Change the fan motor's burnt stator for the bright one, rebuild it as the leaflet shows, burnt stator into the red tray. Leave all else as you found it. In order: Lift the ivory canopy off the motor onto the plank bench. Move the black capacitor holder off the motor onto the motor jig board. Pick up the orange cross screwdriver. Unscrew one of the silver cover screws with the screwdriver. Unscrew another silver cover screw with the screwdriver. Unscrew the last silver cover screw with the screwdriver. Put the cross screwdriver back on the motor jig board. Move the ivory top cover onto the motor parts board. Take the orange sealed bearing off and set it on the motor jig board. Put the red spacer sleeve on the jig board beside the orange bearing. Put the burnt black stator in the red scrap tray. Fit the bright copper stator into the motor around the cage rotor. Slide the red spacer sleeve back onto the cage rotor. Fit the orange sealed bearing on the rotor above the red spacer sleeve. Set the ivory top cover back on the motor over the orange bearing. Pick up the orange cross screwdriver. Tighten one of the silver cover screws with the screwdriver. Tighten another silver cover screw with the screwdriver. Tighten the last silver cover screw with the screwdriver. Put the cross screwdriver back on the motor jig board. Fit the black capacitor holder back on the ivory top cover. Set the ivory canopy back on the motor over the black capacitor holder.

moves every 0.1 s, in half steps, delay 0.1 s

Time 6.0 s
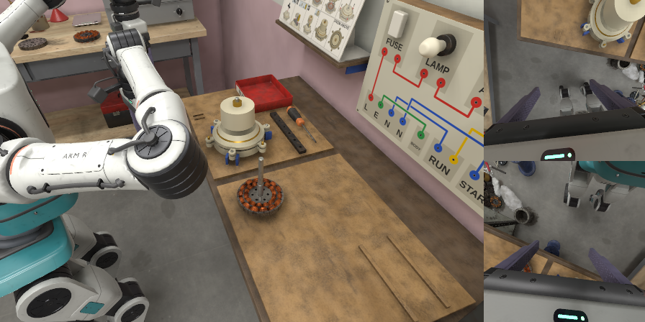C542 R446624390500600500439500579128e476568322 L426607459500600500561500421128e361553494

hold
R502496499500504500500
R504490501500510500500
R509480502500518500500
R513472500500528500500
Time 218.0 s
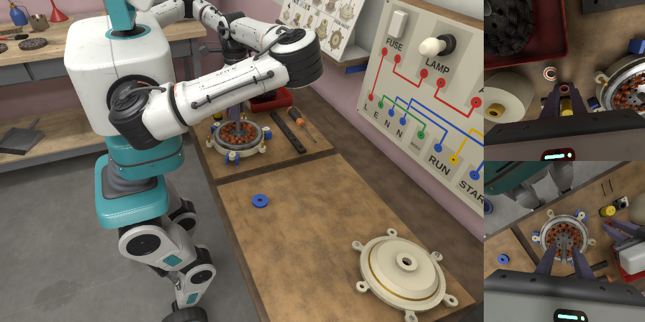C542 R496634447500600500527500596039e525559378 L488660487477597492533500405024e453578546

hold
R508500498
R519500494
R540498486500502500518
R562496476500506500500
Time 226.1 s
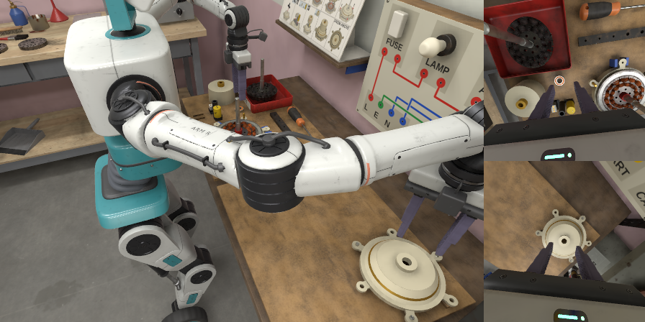C542 R584631329501600499580499440057e510570318 L497644494500600499533499406050e446564547

L496508514502500499500
L499502504
hold
hold
hold
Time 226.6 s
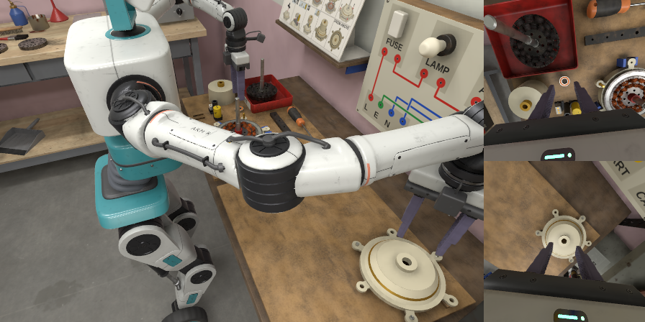C542 R584631329501600499580499440057e510570318 L496645497500600500533500405050e443566549

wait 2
R500512500 L500508500
R499528498 L500518500
R499552498501500502500 L501536498
R499570498 L501548498
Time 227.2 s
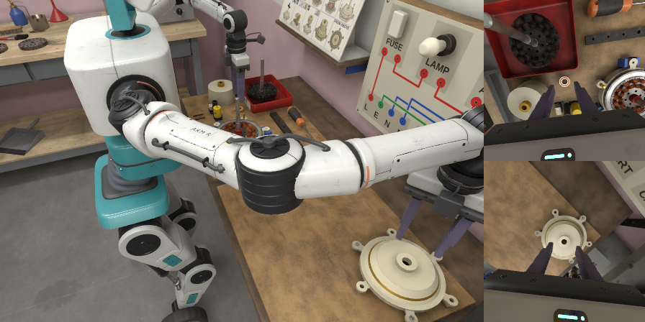C542 R584634328501600499580499440057e510571317 L496647497500600500533500406050e444567549

R499570498 L502550499
R499558498 L500544500
R500540500502500499500 L500534500
R500526500 L500522500
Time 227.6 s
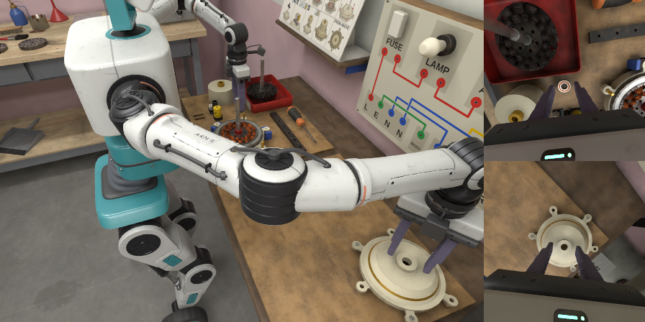C542 R584648328500600499580500440057e510576317 L496658497500600500533500406050e446572549

L500510500
hold
hold
R501502502500500500460 L500500500500500500460
R501502502500500500460 L500500500500500500460
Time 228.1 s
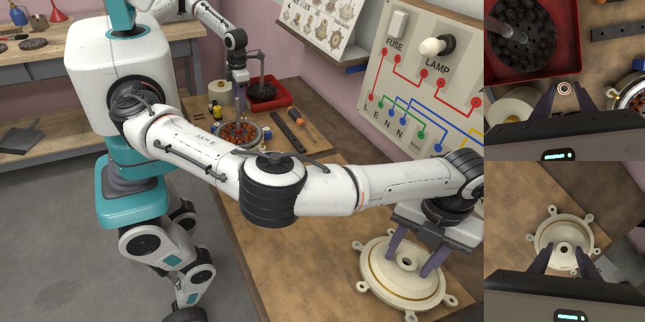C542 R584651328500600500580500440057e510577317 L496661497500600500533500405050e446573549

R500502500500500500460 L500500500500500500460
hold
R500502500500500500460 L500500500500500500466
R500502500500500500490
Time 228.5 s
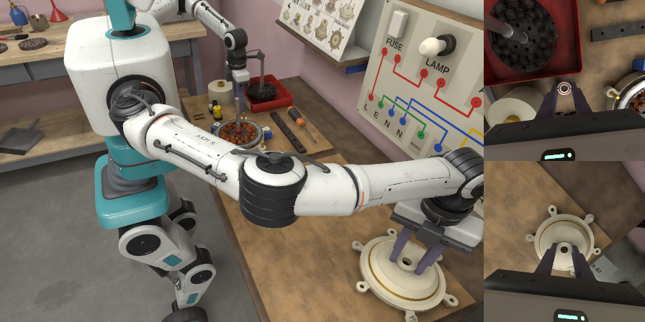C542 R584651328500600500580500440039e510577317 L496661497500600500533500405034e446573549

R500502500500500500490
R500502500500500500490
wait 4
R500492500 L502488499e501490498
R500478500 L500474500e496480499
R500456500 L500450500
R499438502 L498430499
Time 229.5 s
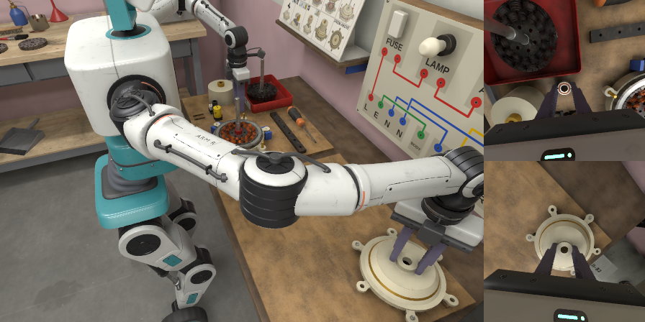C542 R584650328500600500580500440039e510577317 L497659497500600500533500406034e446571549

R490420515 L500414494
R476416532 L502406485
R459428554e481474485 L503408468e511454482
R445446568 L502418449e525452472
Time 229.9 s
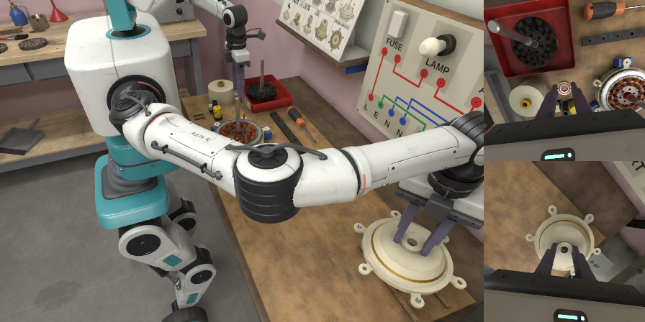C542 R582634332500600500580500440039e508572315 L497640495501600500533500406034e444564549

R440454574 L506430434e539456462
R439454576 L508440422e545460455
R440454578 L509448416498500501500e547460449
R440454578 L508452412
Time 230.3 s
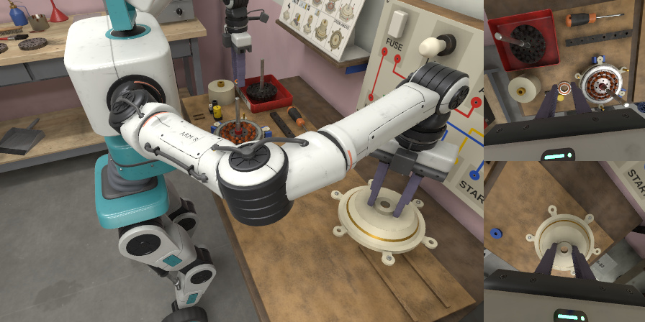C542 R570624347500600499580499440039e504569312 L498624481500600501533500406034e452554540

R440454578501502502500 L509460410
R440454578 L513466409
R445456575502500501500 L514478414
R450462565 L512490426
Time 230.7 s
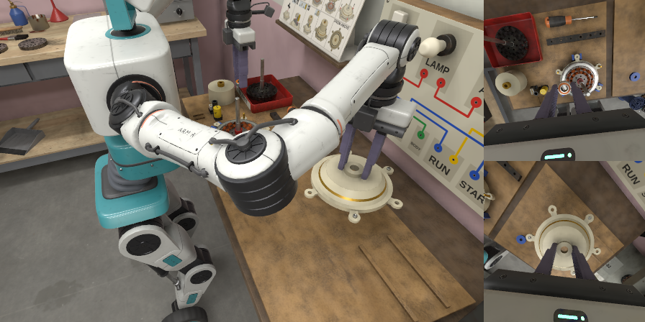C542 R557614364500600499579499439039e505566314 L500615461500600500533500406034e462547526

R464472546 L509496445e522488456
R479482529e503482512 L505498467
R492490515 L502500485
hold
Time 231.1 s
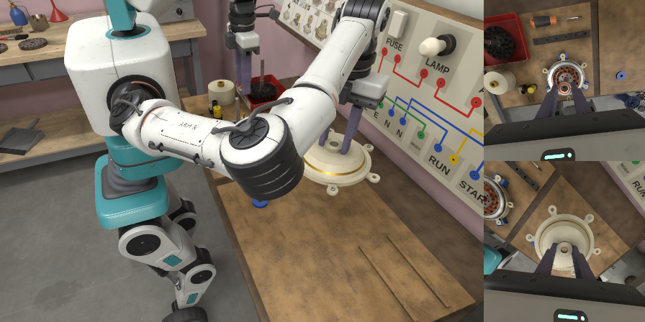C542 R549608375500600500580500439039e506562317 L501613449500600500533500406034e468544516

hold
R500498500
hold
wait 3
L491502497
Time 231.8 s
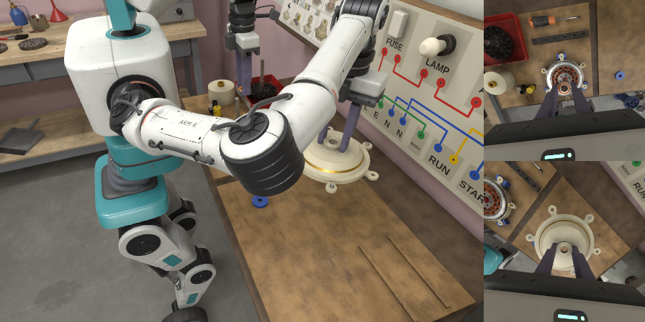C542 R549608375500600500580500439039e506561317 L501613448500600500533500406034e468544516

L479504494
L475508493
L477514492
L486520496
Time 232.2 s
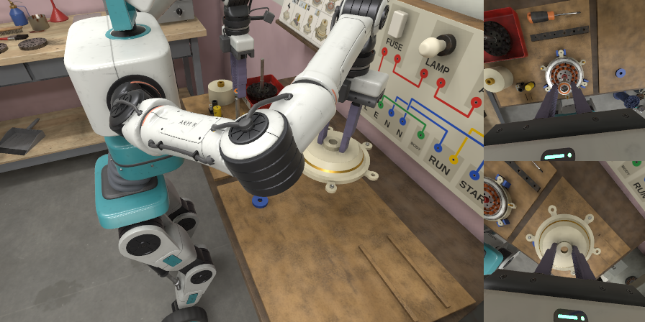C542 R549608375500600500580500439039e506561317 L497615447500600500533500406034e467544516

L494524500
L498532501
L500544500
L500566500
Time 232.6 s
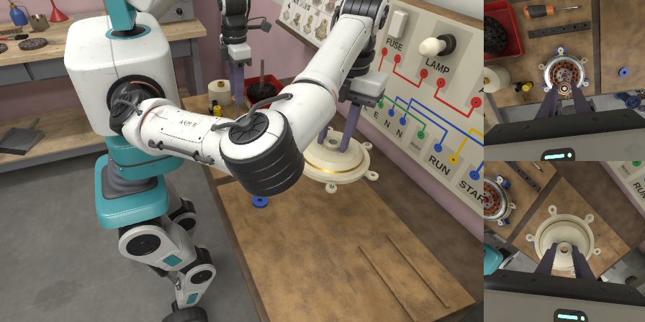C542 R549608375500600500580500439039e506561317 L496620447500600500533500406034e468546517

L500580500e518526497
L498576501
L498562501
L501546502
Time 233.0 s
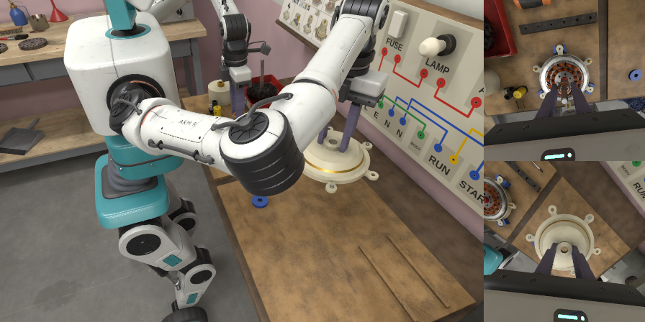C542 R549608375500600500580500439039e506561317 L496635447500600500533500406034e472551516

L501530502
L500522500
L500518500
L500512500
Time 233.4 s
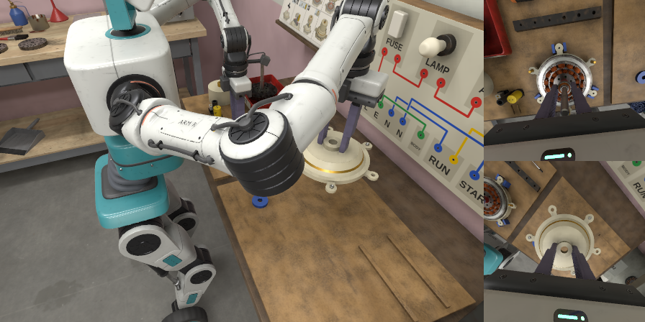C542 R549608375500600500580500439039e506561317 L496643447500600500533500406034e474555516

hold
R500498500
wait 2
L501514502
L501520502
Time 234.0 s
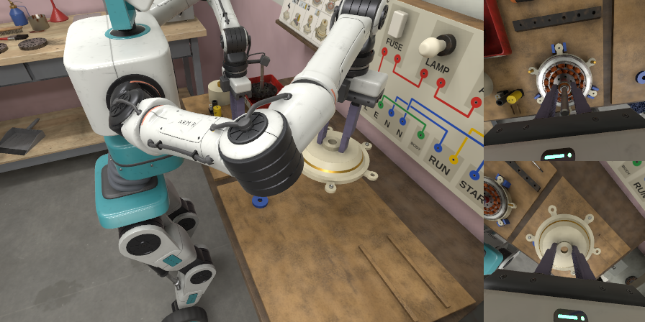C542 R549608375500600500580500439039e506561317 L496643447500600500533499406034e474555516

L501526502
L499528502
L499528502
L501526502
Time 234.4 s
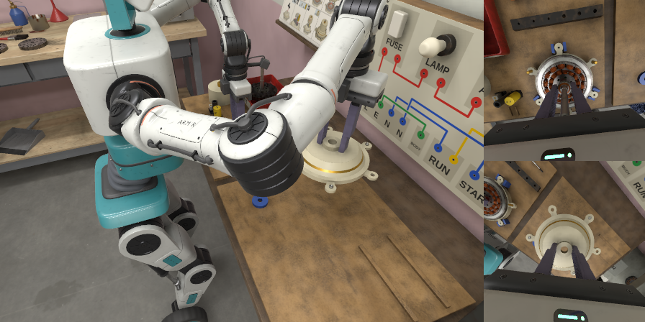C542 R549608375500600500580500439039e506561317 L496645447501600499533499406034e475557516

L501522502
L501516502
L501512502
L501506502
L501502502
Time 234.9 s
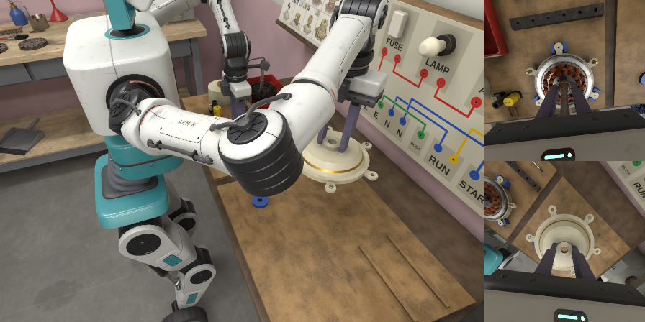C542 R549608375500600500580500439039e506561317 L496646447500600500533499406034e475557516

L501496502
hold
hold
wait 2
L501500502502500499514
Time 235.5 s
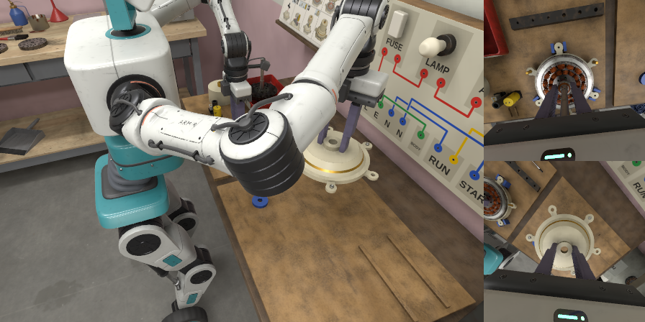C542 R549608375500600500580500439039e506561317 L496646447500600499533499406034e475557516

hold
hold
hold
L500496500
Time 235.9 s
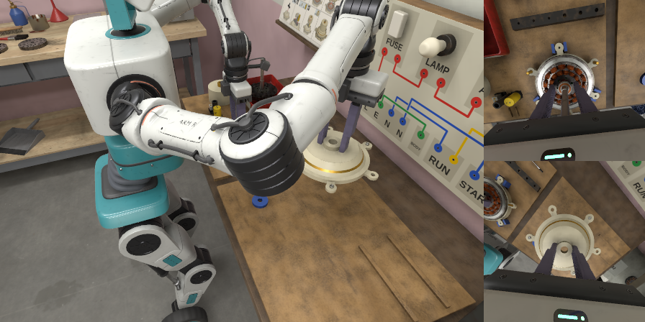C542 R549608375500600500580500439039e506561317 L496646447500600500533500406048e475557516

L499486498
L504474501
L529466512e492486502
L552464527e490488507
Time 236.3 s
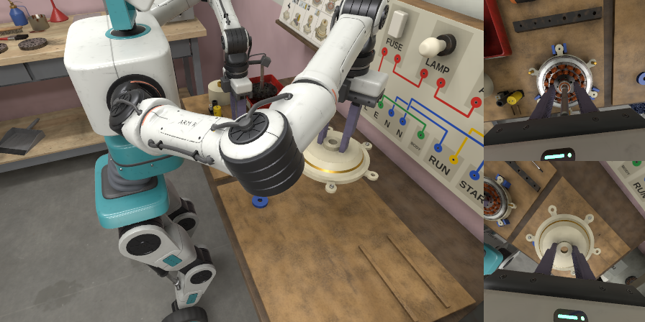C542 R549608375500600500580500439039e506561317 L498642447500600500533500405048e474556516

L544464550
R499498502 L522464575
R490496509 L496464593
R480496518 L475464599
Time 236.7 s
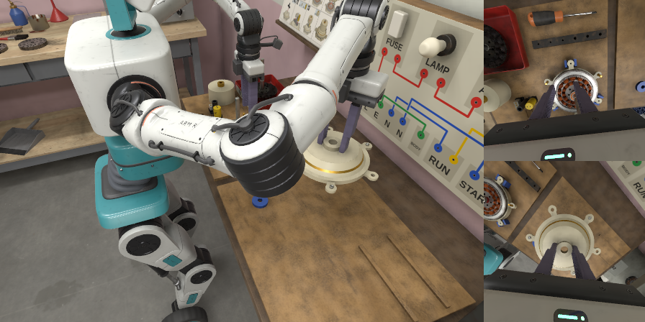C542 R549608376500600500579501439039e506561317 L505634460500600500533500406048e470554522

R466494535 L467464599e423490571
R453494551 L467464599
R442494565 L467464601
R435496571 L469462601501502502508
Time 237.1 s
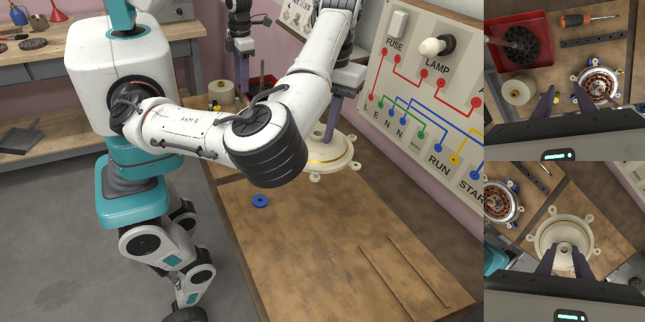C542 R542607383500600500580500439039e507560319 L500627479501600500533499405048e453553539

R432496572 L470454596501510502500
R430496573e515468544 L470444588502518499500e428500532
R430494575e515464550 L473440577502526499500e439496520
R432494572e514464556 L478440561502530501500
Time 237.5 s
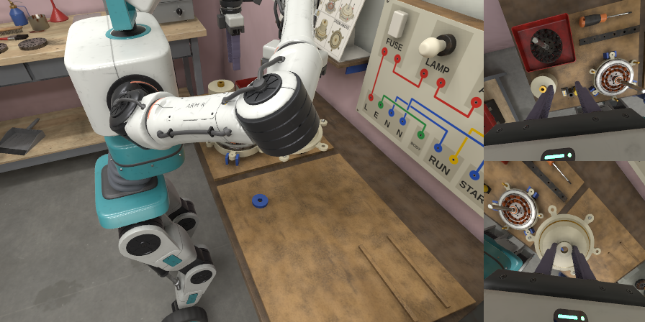C542 R528607399500600500579500439039e511554327 L494617500501600499526499403055e436555549

R434496572e514466561 L485454542502524501500
R434496574e513466567 L491470526502516501500
R432494574e509464572 L495486512
R432494572e504464576
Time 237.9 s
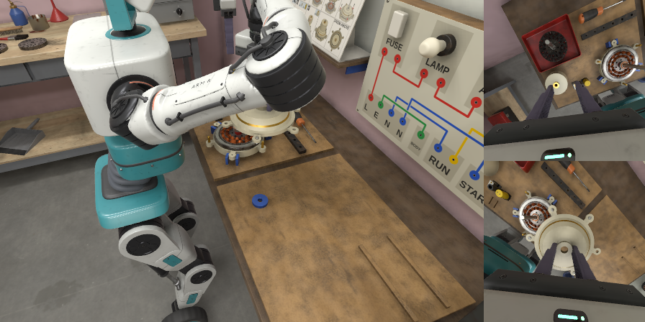C542 R511606418500600500579500439039e515546341 L490607511500600500507500400056e428555551

R438494566e501470573 L500500500500500500500
R448494557e498476563
R464496542e497484545
R478496525e498490528
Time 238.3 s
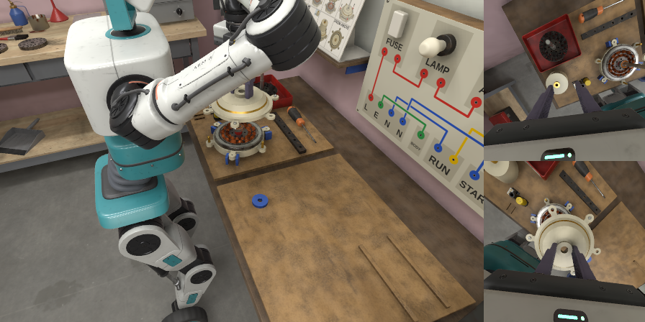C542 R500606430500600500579500439039e515540357 L490606511500600500507500400056e428555551

R491496511e497494511
hold
hold
hold
hold
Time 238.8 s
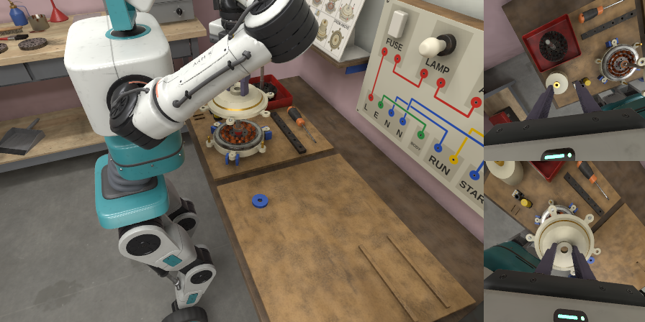C542 R497606434500600500580500439039e515538360 L490606511500600500507500400056e428555551

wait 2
R499498511
R497500526
R494504550
R493508562
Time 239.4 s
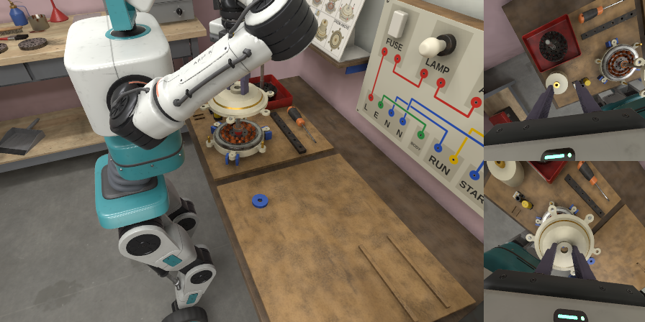C542 R497606435500600500579500439039e515538363 L490606511500600500507500400056e428555551

R496524549
R497538526
R500544506
R500548500
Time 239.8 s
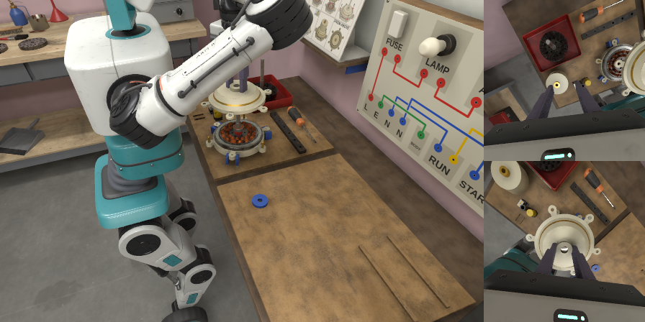C542 R496610446500600500580500439039e516539374 L490607511500600500507500400056e428555551

R500558500
R500568500
R499572498e511522516
R499570498
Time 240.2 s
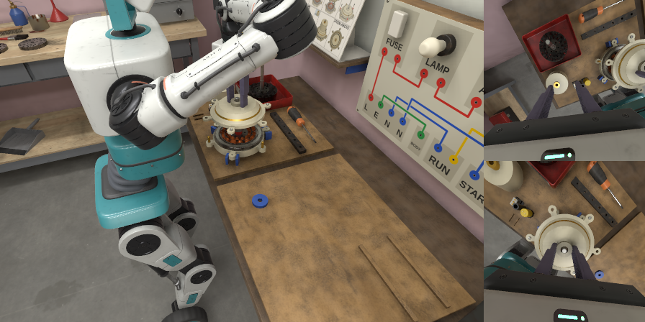C542 R496625446500600500580500439039e519544376 L490606511500600500507500400056e428555551

R500552500
R498532499
R500514500
hold
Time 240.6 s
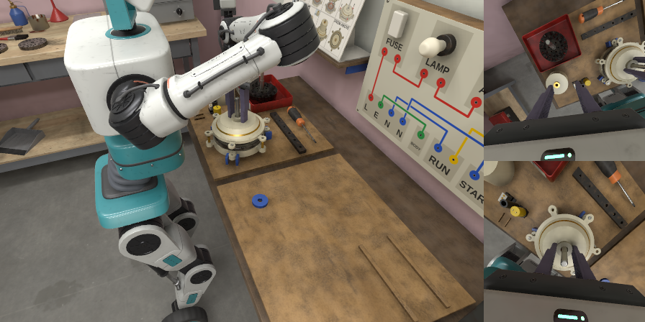C542 R496637446500600500579500439039e521549378 L490606511500600500507500400056e428554551

R500496500
hold
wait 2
R501498502499500498500
R501502502
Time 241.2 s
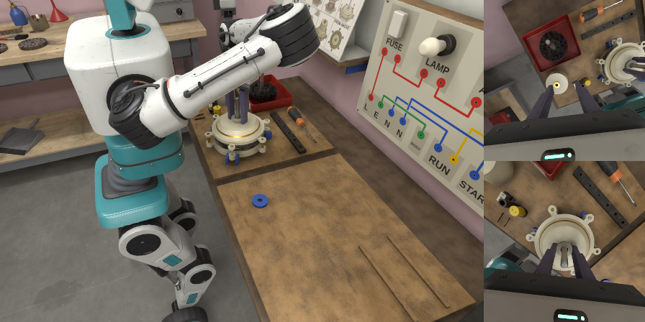C542 R496638446500600500580500439039e521549378 L490606511500600500507500400056e428554551

R500504500
R500504500
R500508500
R498524501
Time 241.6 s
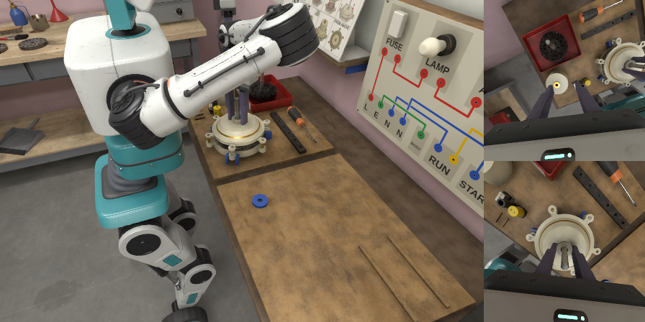C542 R496639446501600500580499439039e521549379 L490606511500600500507500400056e428554551

R499538498
R499530498
R500520500
hold
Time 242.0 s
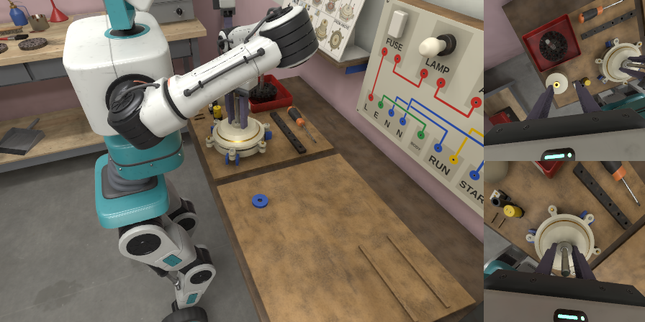C542 R496643446502600500579498439039e522551381 L490606511500600500507500400056e428554551

hold
hold
R500506500
R500500500500500500517
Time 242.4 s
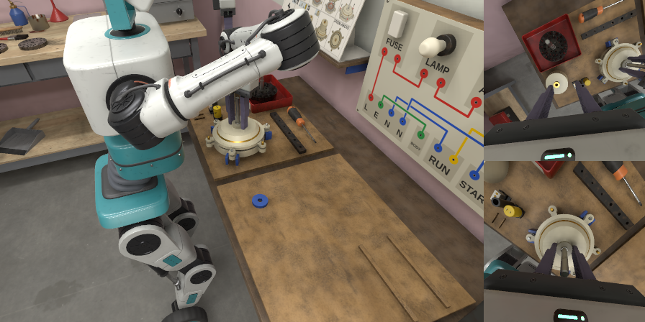C542 R496643446500600500579500439039e522551380 L490606511500600500507500400056e428554551

R500498500
hold
hold
R500498500
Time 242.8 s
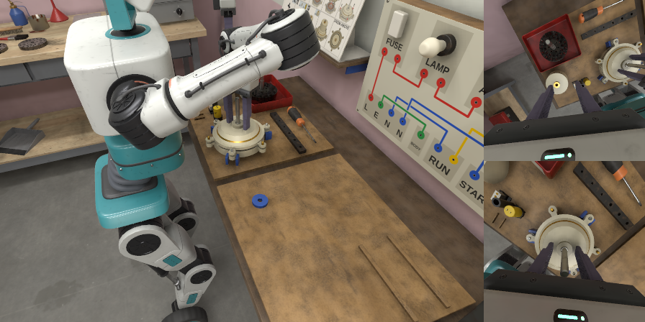C542 R496643447500600500579500439056e522551380 L490606511500600500507500400056e428554551

R500488500
R501476504
R515470523
R533472540500498500496
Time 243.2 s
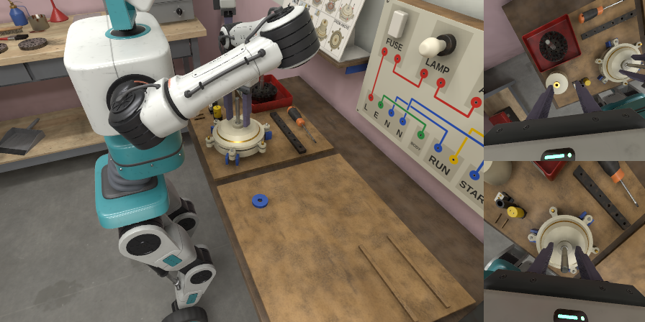C542 R496640447500600500579500439056e522550379 L490606511500600500507500400056e428554551

R548484550500490500500
R558498550499480498500
R558506535499470498500
R554508522500464500500
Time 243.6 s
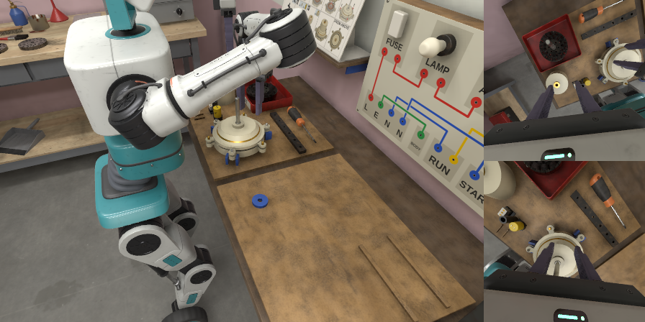C542 R508637458501600500586499448052e522552385 L490606511500600500507500400056e428554551

R555510515500462500500
R555510515500462500500
R553508516499462498500
R553508516501462498500
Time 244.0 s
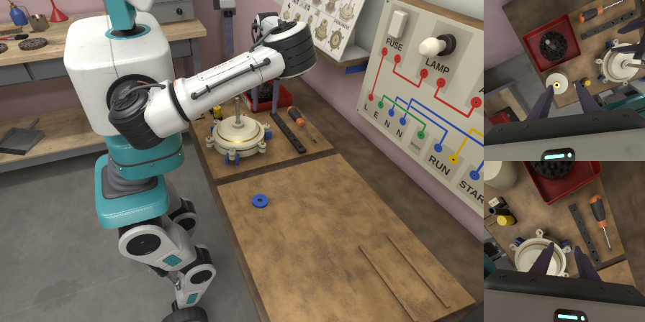C542 R520639461500600499597500474052e523558387 L490606511500600500507500400056e428554551

R552508514502462499500
R552510514500464500500
R553510516499464498500
R553508516499462498500
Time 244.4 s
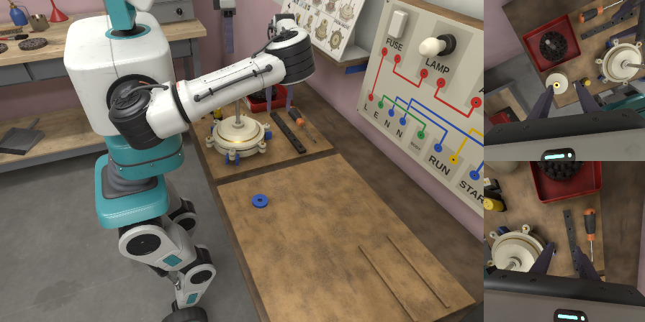C542 R531641464500600500600500502052e524563389 L490606511500600500507500400056e428554551

R553510516500462500500
R553516518500466500500
R550532523500476500500
R549542523501488498500
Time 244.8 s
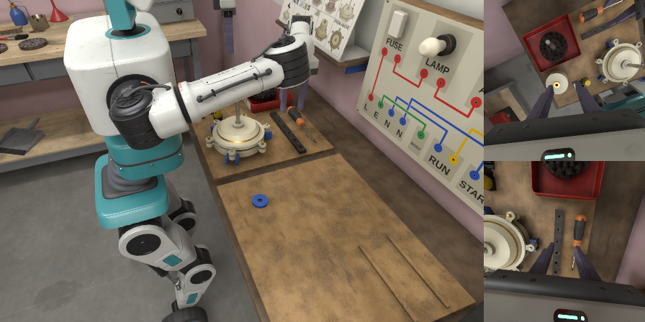C542 R542643467500600499596501526052e524569395 L490606511500600500507500400056e428554551

R541534519501496498500
R529516512
R515504508
hold
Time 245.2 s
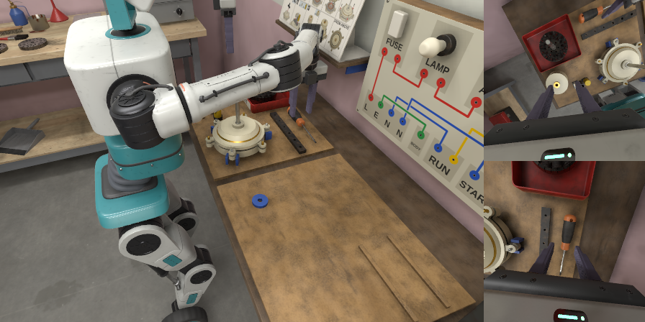C542 R551650471500600500595500532052e521575402 L490606511500600500507500400056e428554551

hold
hold
hold
hold
hold
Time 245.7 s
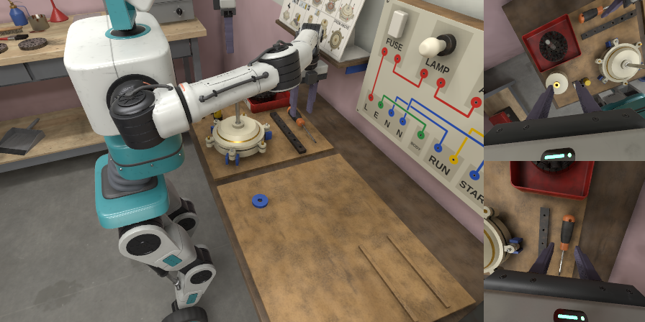C542 R551650471500600500595500532052e521575402 L490606511500600500507500400056e428554551

R502510499
R501522498
R501538498500502500500
R502546499
R500540500
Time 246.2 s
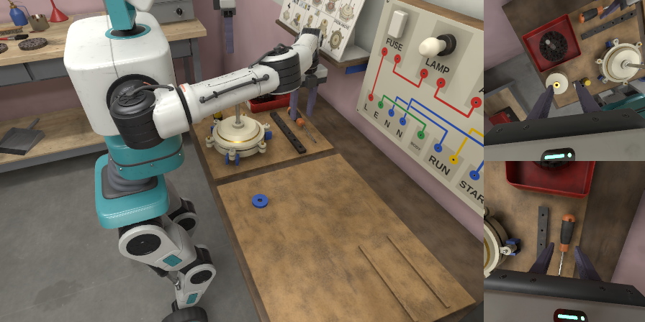C542 R551654471500600500595500531052e522577402 L490606511500600500507500400056e428554551

R500526500
R500512500
R500504500
hold
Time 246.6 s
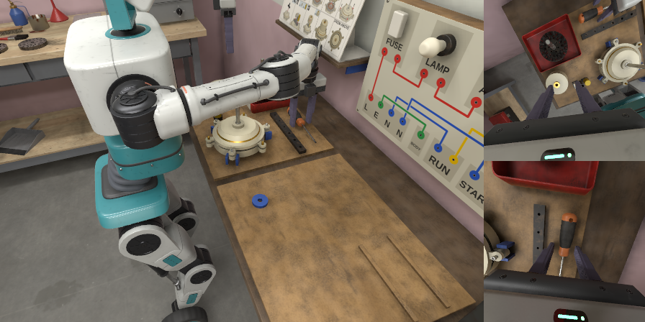C542 R551660471500600500595500531052e521581403 L490606511500600500507500400056e428554551

R500500500500500500460
R500500500500500500460
R500500500500500500460
R500500500500500500460
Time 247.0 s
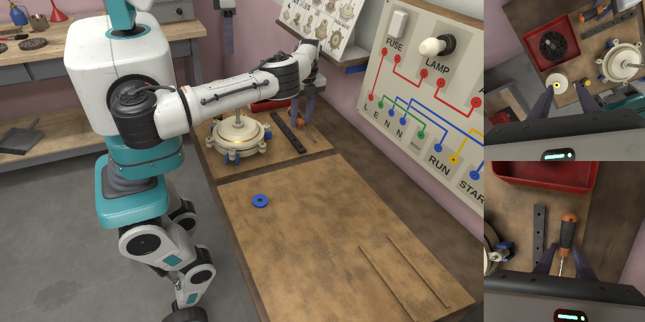C542 R551660471500600500595500531033e521581403 L490606511500600500507500400056e428554551

R500500500500500500473
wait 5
R500488500
R498474499
R485454492
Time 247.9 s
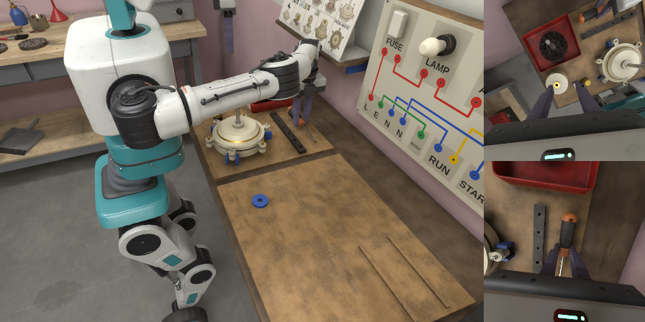C542 R551660471500600500595500531026e521580403 L490606511500600500507500400056e428554551

R470442484501502502500e511452466
R458440479507502504500
R454448478516502506500
R466462485525502507500
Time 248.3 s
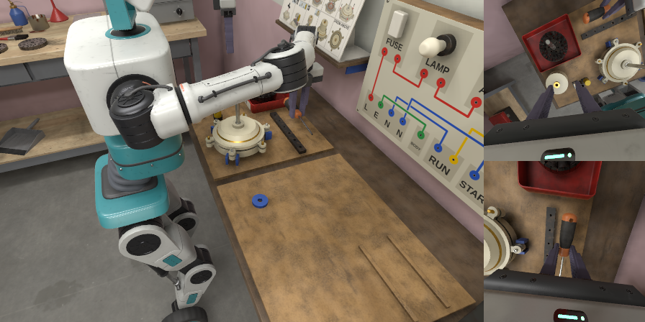C542 R547650469500600501595499530026e524571395 L490606511500600500507500400056e428554551

R481474493531504507500
R489478499536504508500
R489478499536504510500
R489476499536504510500
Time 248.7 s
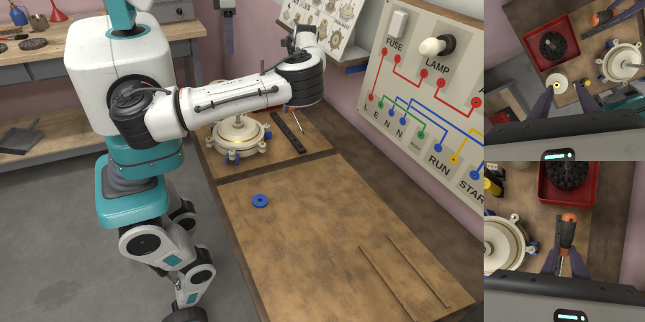C542 R540642466496597525596497527026e528570376 L490606511500600500507500400056e428555551

R489476499536504508500 L502500499
R491476498536504508500 L506496492
R491476498536504508500 L515490481
R491474497536504508500 L529480462
